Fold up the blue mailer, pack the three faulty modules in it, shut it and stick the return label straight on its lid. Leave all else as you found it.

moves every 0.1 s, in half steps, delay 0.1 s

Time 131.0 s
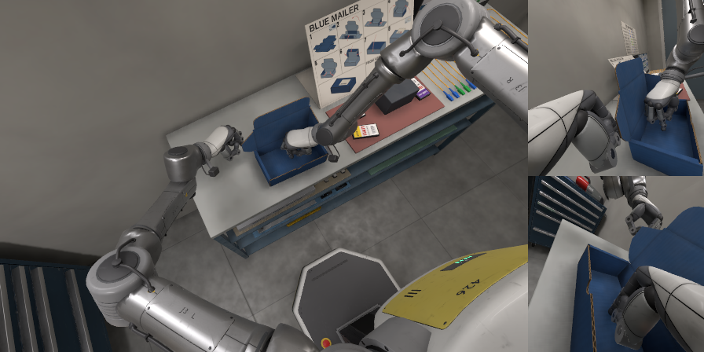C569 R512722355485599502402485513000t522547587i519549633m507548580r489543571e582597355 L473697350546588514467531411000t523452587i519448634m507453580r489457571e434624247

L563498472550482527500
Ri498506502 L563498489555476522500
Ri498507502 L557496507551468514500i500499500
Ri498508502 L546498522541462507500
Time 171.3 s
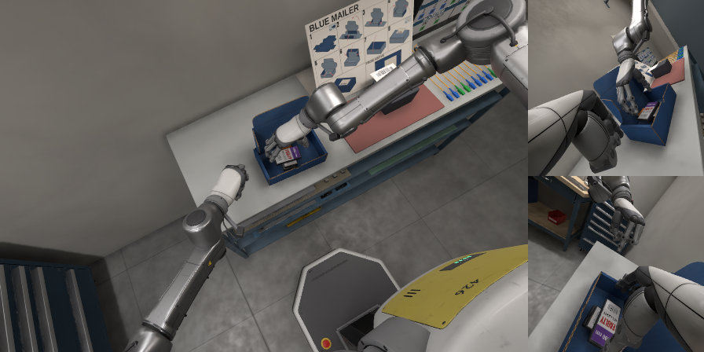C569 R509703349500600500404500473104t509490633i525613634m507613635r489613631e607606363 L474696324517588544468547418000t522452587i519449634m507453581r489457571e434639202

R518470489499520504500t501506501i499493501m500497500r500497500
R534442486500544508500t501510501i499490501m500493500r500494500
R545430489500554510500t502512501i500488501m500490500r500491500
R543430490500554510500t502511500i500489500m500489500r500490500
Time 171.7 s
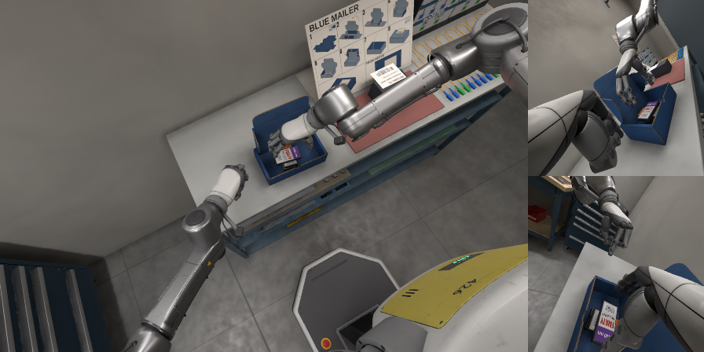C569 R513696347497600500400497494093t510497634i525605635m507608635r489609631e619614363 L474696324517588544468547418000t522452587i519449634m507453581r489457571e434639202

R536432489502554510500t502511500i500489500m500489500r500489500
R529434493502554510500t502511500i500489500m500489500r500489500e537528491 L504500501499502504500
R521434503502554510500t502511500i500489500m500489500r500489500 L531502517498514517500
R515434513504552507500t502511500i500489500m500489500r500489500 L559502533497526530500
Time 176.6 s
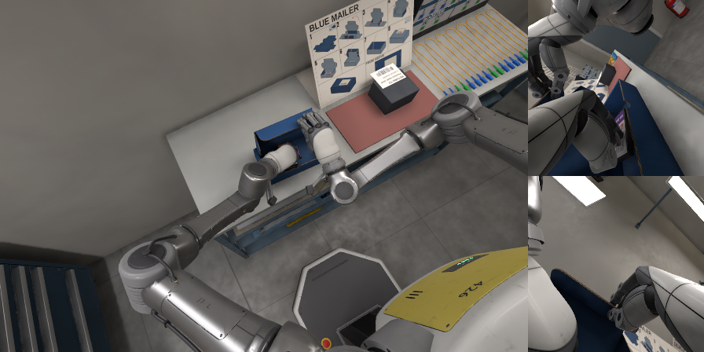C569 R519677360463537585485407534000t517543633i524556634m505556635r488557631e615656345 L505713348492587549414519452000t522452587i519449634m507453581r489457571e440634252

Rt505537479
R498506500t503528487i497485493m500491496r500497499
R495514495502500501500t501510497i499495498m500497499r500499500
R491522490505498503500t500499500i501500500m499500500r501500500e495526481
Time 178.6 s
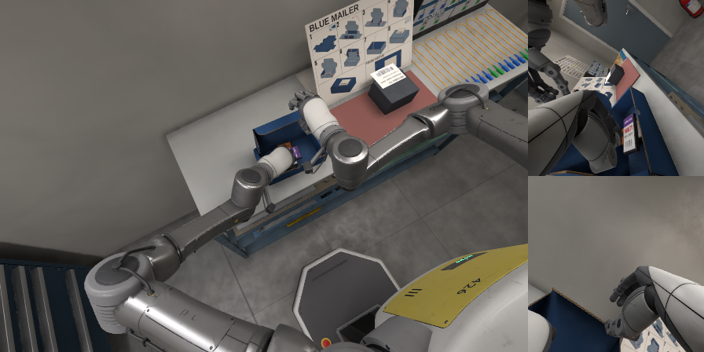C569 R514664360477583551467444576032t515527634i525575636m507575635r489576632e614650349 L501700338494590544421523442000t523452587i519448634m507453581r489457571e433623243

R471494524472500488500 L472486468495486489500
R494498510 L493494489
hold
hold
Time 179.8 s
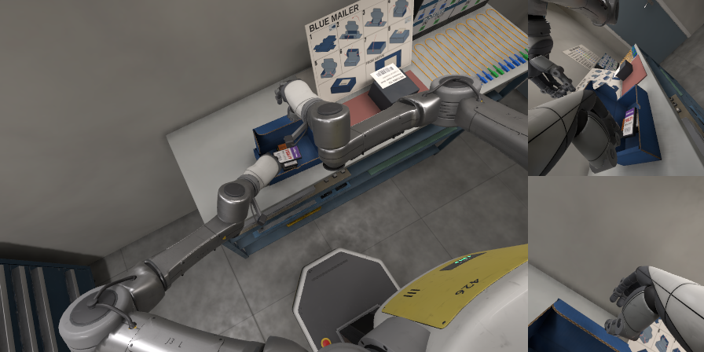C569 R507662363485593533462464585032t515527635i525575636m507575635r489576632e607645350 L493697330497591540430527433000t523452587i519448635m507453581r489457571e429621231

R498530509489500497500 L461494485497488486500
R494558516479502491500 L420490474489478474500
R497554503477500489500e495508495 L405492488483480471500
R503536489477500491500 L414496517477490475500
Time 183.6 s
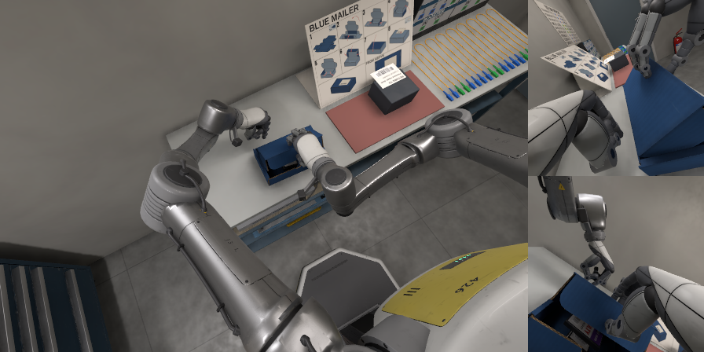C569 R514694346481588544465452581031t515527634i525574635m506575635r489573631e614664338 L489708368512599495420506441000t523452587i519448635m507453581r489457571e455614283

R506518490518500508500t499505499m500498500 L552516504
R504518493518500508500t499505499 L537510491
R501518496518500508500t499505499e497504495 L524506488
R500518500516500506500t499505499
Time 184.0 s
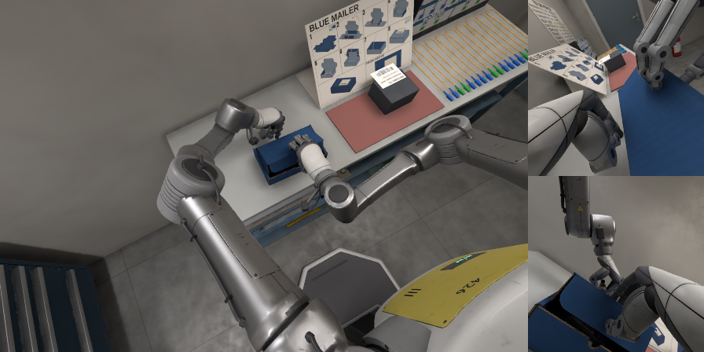C569 R515698344476580555468440573031t515527634i525574635m506575635r489573631e615667335 L499711369511599494419505442000t523452587i519448635m507453581r489457571e461616288

R500514502510500506500t499505499
R500508502505500503500t499505499
Rt499506499 Li500501500
Rt499506499i500498500
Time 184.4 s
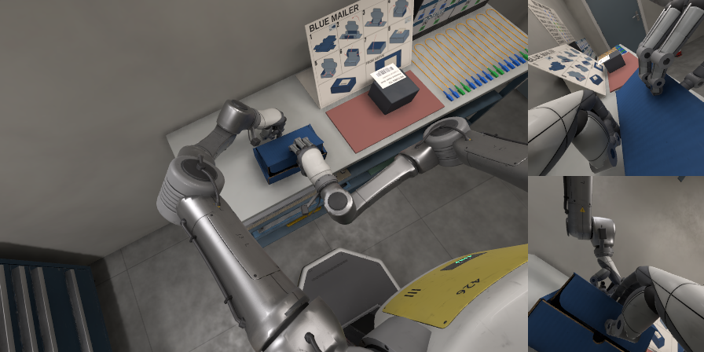C569 R515700344474575560470434569031t515527634i525573635m506574635r489573631e614668334 L500712369511599495419505441000t523452587i519448635m507453581r489457571e461617287

Rt499506499
R500504502502500501500t499506499
R500512502507500504500t499505499
R500516500509500504500t499504499i500499500
R501514496t499504499m501500500
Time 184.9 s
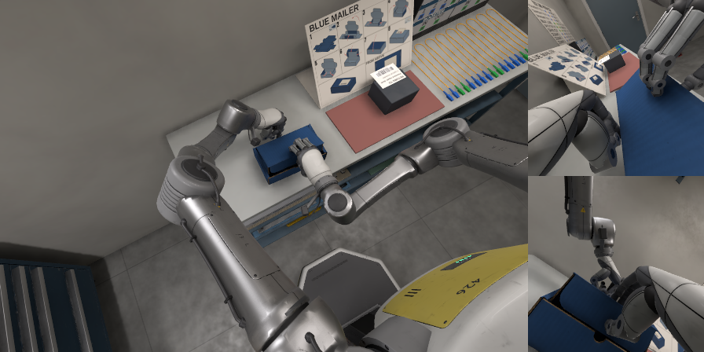C569 R515701344473574562471432568031t515527634i525573635m506574635r489572631e614669333 L500712369511599495419505441000t523452587i519449634m507453581r489457571e461617287

R502512493495500497500t499503499
R504510491482500492500t499504500 Li500499500
R505508488475500490500t499507499m500499500e505498505
R505510488470500487500t499505499i500497499m499498499e506496507
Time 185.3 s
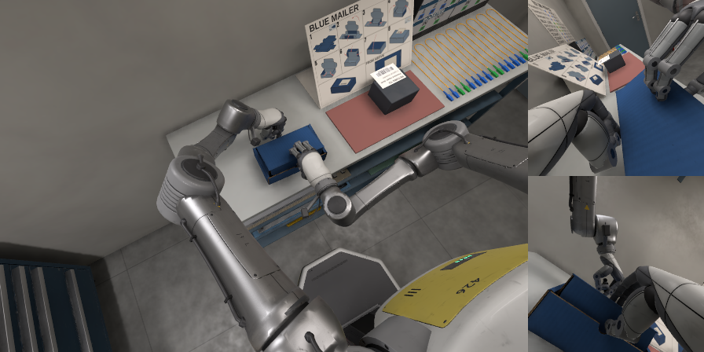C569 R515704343474577559470436570031t515528633i525574635m507575635r489573631e615670332 L500712369511599495419505441000t523452587i519449634m507453581r489457571e461617287

R506512490474500488500t499504499i500495499m499496499e505498503 L492490502
R506512490482500492500t499500500i500497500m500497499e504500501 L474476512502500500500
R504512491486500495500 L456466498507496496500i500498501
R502512493489500497500t499495501i500503500m500500501r500503500 L442458463516490490500
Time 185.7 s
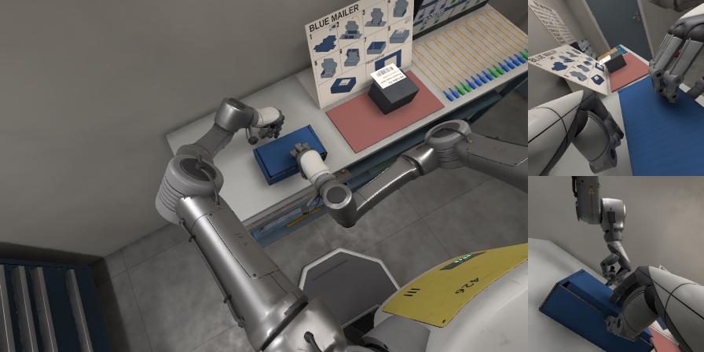C569 R517707340481588544465452581026t516532633i525572635m506575635r489572631e616670333 L497710370511599495419506441000t522453587i519451634m507453581r489457571e461616287

R502512491493500498500i500503500 L433454436521486487500
R500514492 L431452428523486486500
R501510496m500499499 L431452428523488486500
R502508500m500498499 L433454430523488486500
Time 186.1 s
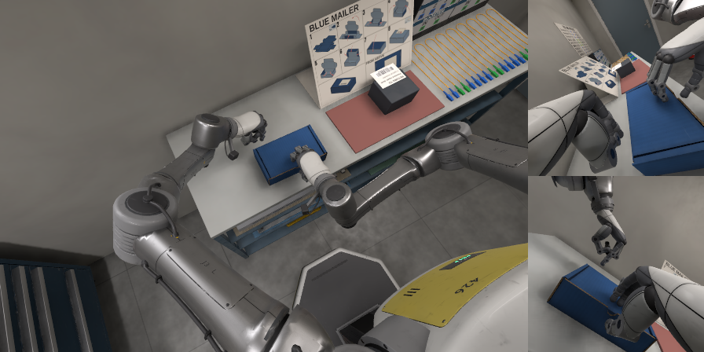C569 R517710339483590539464457583033t515527634i525575635m506577636r489575631e616671332 L484700360519598510426521437000t522452587i519449634m507453581r489457571e442613268

R502502501m501496499 L450466448518490487500
R500490502 L475484475
R503474503m501495499 L497496495501498498500
R505456503m500498500e496484515
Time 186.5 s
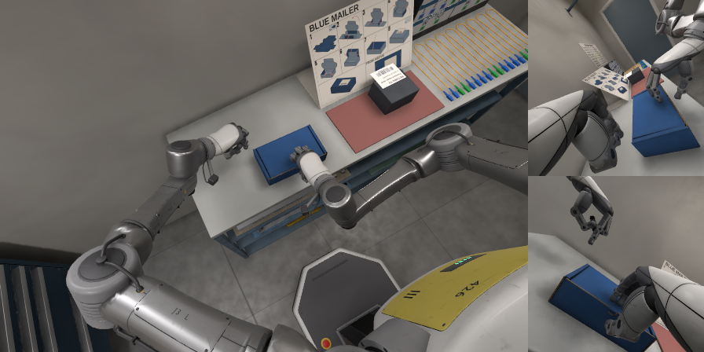C569 R517709339483590539464457583032t515527634i525575635m507575635r489575631e616671332 L473693350525594524432534435000t522452587i519449634m507453581r489457571e432615248

R504444499500500500500m500501500e490480519
R501434496e488480517
R501444496 L501498498
R501472498
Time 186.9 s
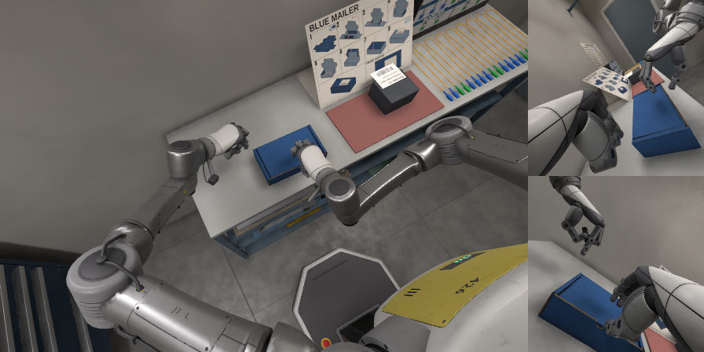C569 R517698339483591539464458583032t515527634i525575635m507574635r489575631e615667335 L474693350525594524432534435000t522452587i519449634m507453581r489457571e432615248

hold
hold
hold
hold
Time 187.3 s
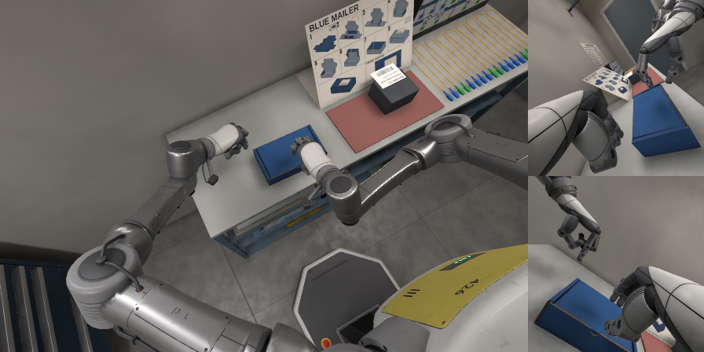C569 R517695339483591539464458583032t515527634i525575635m507575635r489575631e614666336 L473693350525594524432534435000t522452587i519449634m507453581r489457571e432615248

hold
R504498499
R504498501
R504498501
hold
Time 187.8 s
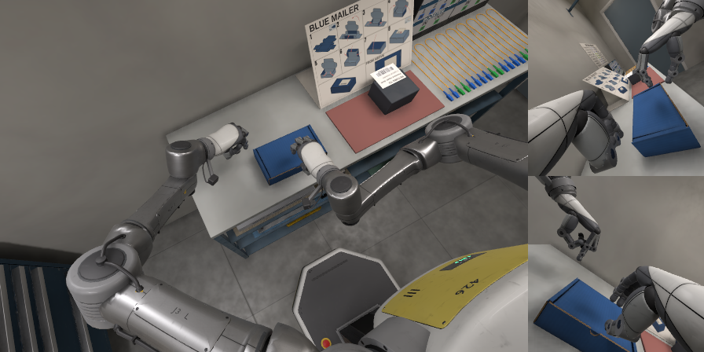C569 R517695339483591539464458583032t515527634i525575635m507575635r489575631e614666336 L473693350525594524432534435000t522452587i519449634m507453581r489457571e432615248

hold
R527480524495502497500t499496500i500504500m500504500r500505500
R550464552491504496500t499494500i500506500m500506500r500507500e547472534
R564464567488506495500e563464538 L504498499
R569474572486508495500e570464532
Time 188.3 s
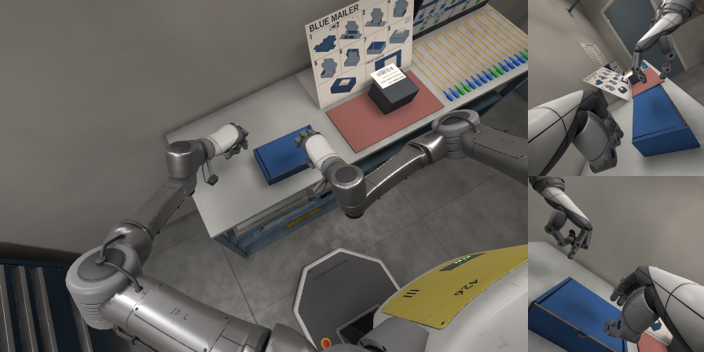C569 R522691345485592536465461585038t514524634i525578635m507578635r489579631e620664339 L473693350525594524432535435000t522452587i519449634m507453581r489457571e432615248

R572484575485508496500e576466527
R572492577486508495500e577464522
R573496579486508495500e577460518
R575498579485508496500e574458515
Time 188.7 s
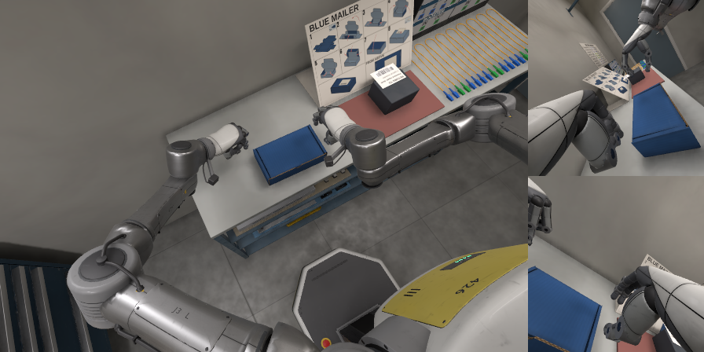C569 R537688361490596526468472591044t514521634i525581635m507581635r489582631e636656345 L473693350525594524432534435000t522452587i519449634m507453581r489457571e432615248

R575498579485508496500e569458512
R575498579486508495500e564454511
R573496579486508495500
R573496579486508495500
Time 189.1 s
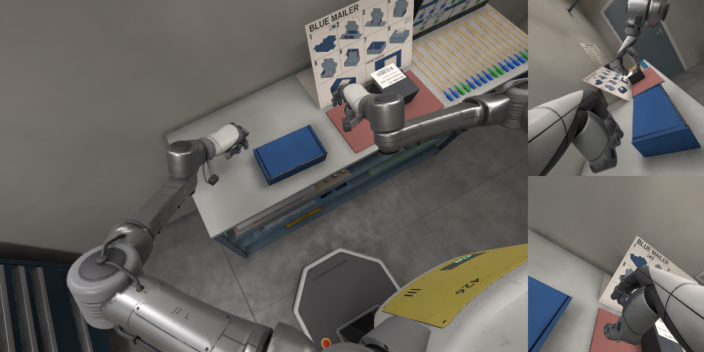C569 R553688378495599515473484595044t514521634i525581635m507581635r489582631e652646348 L474693350525594524432534435000t522452587i519449634m507453581r489457571e432615248

R573496579485508496500
R573498579485508497500e542454504
R575498579487506497500e536452506
R575496579487506497500
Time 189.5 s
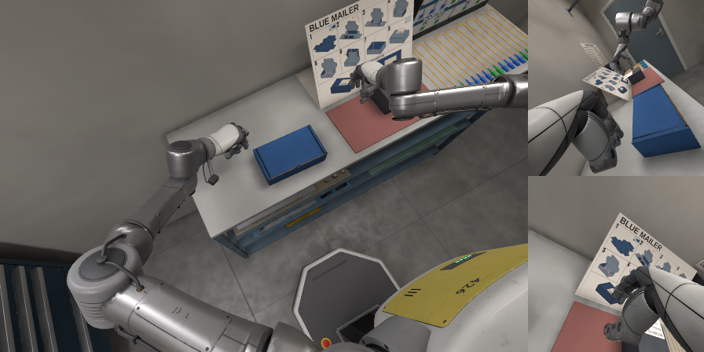C569 R569688395499600503478497598044t514521634i525581635m507581635r489582631e663637348 L474693350525594524432534435000t522452587i519449634m507453581r489457571e432615248

R575496579487508497500
R573498579487508497500
R572498577487508497500
R572498577487508497500
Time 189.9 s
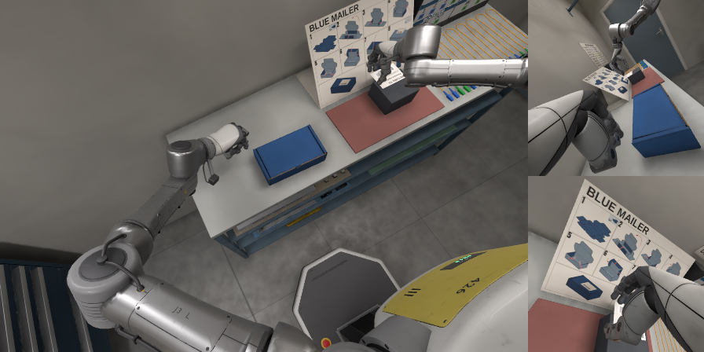C569 R585688412501600492483508598044t514521634i525581635m507581635r489582631e669628349 L474693350525594524432534435000t522452587i519449634m507453581r489457571e432615248

R567506572487508497500e485478514
R561514565487506497500
R555524557489506498500
R544530547491506498500
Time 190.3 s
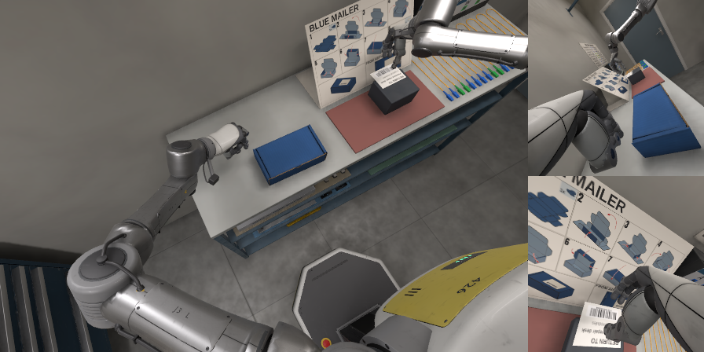C569 R600690428502598481488519597044t514521634i525581635m507581635r489582631e667623351 L474693350525594524432534435000t522452587i519449634m507453581r489457571e432615248

R527522526495504497500
R510506506500502498500
hold
R499496494
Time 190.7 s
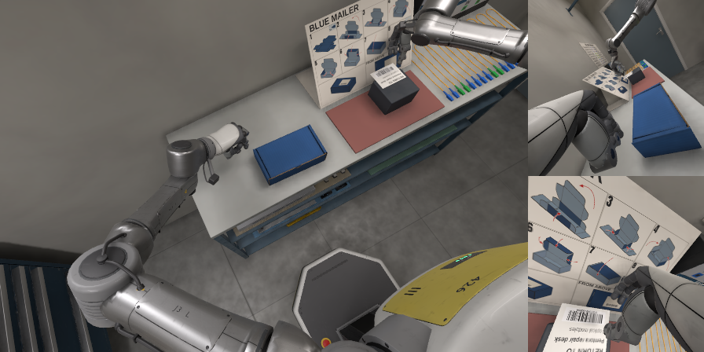C569 R607695435502597475492525597044t514521634i525581635m507581635r489582631e664625353 L474693350525594524432534435000t522452587i519449634m507453581r489457571e432615248

hold
hold
R497500497
hold
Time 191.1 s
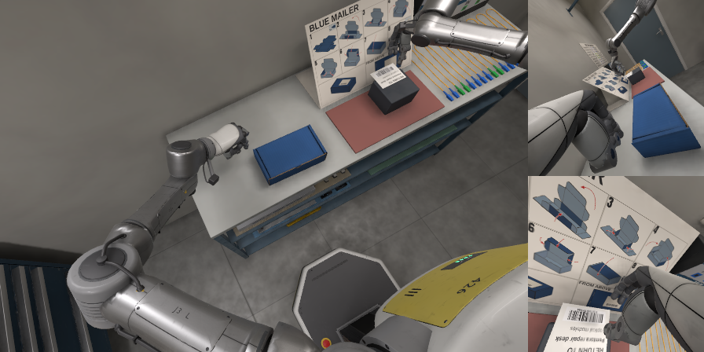C569 R606694435502597476492524597044t514521634i525581635m507581635r489582631e664625353 L474693350525594524432534435000t522452587i519449634m507453581r489457571e432615248

R497498497
hold
hold
hold
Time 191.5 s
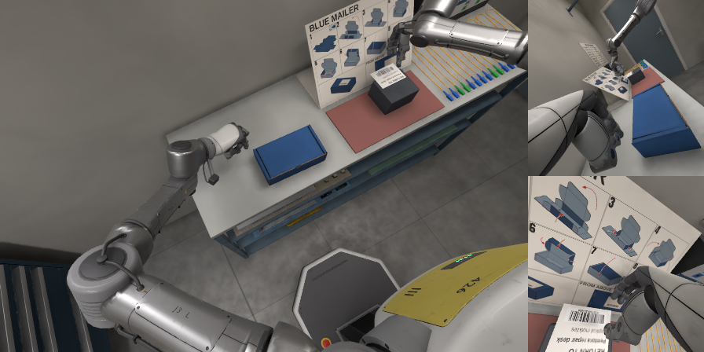C569 R606695435502597476492524597044t514521634i525581635m507581635r489582631e663625353 L474693350525594524432534435000t522452587i519449634m507453581r489457571e432615248

R499514496t501504500i500497500m499497500r500497500
R497530495t501505500i500495500m499495500r500495500
R499534494
R501526494t501504500i500495500m500495500r500495500
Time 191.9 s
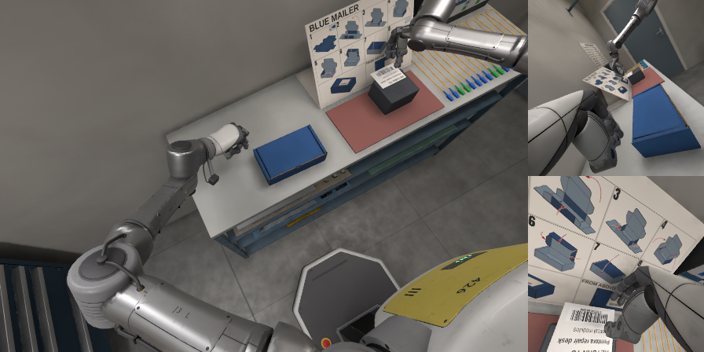C569 R605699434502597476492524597037t514524634i525578635m506577635r489578631e662627353 L474693350525594524432534435000t522452587i519449634m507453581r489457571e432615248

R501516494i500495500m500495500r500495500
R501508494t500503500i500495500r500495500
Rt500503500i500495500m500495500r500495500
R501498494t501503500i500495500m500495500r500495500
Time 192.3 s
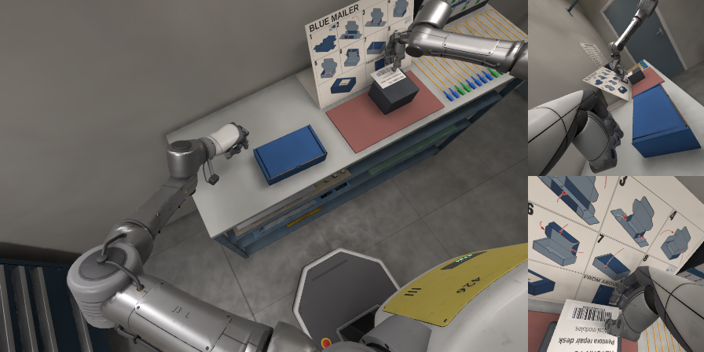C569 R605703434502597476492524597028t515528634i525572635m506572635r489573631e662629352 L474693350525594524432534435000t522452587i519449634m507453581r489457571e432615248

Rt501504500i500495500r500495500
R501496494i500495500m500495500r500495500
R501496494t501504500i500495500m500495500r500495500
R501494494t501504500i500495500r500495500
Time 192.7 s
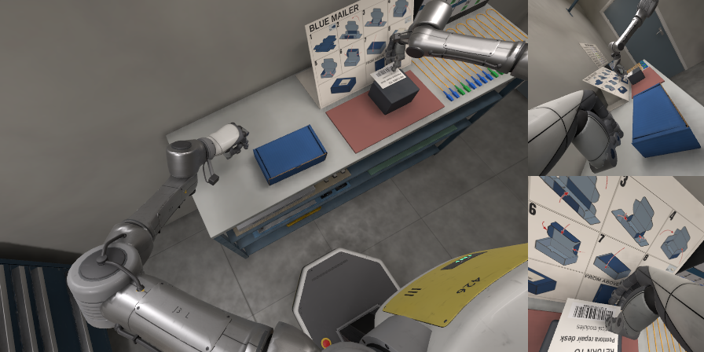C569 R605702433502597476492524597019t515531634i525566635m506566635r489567631e663629352 L474693350525594524432534435000t522452587i519449634m507453581r489457571e432615248

R501494494t501504500i500495500m500495500r500495500
R501494494t501504500i500495500m500495500r500495500
R501494494t501504500i500495500m500495500r500495500
R501494496t501504500i500495500m500495500r500495500
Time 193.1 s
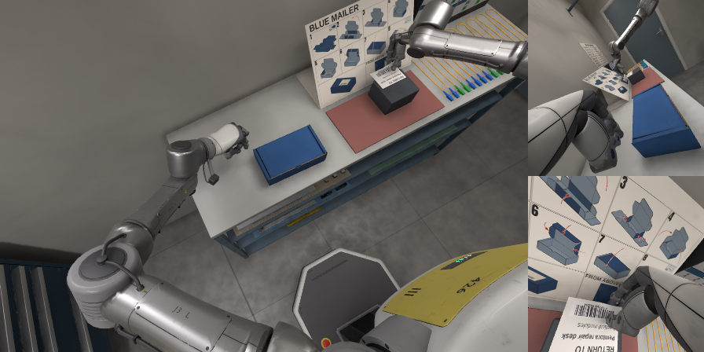C569 R606702432502597476492524597008t516536634i525560636m506560635r489560631e663629351 L474693350525594524432534435000t522452587i519449634m507453581r489457571e432615248

R501494496t501504500i500496500m500495500r500496500
Rt500501500i499499500m501500500r500496500
Rt501514495i498493496m500496497r500495500
Rt502523491i497488494m500494496
